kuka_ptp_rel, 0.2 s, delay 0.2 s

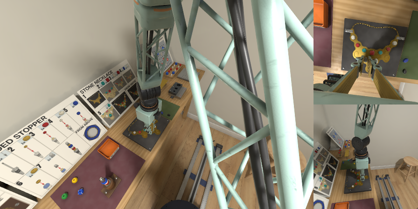R joints -56 36 129 3 14 -37, 356 487 45, -1 1 -100, 100 1 -1, 13. Torso joints 143. Camera 46 251 730, 56 34 -75, 52 -85 0

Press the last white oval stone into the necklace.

GRIP(28.4)
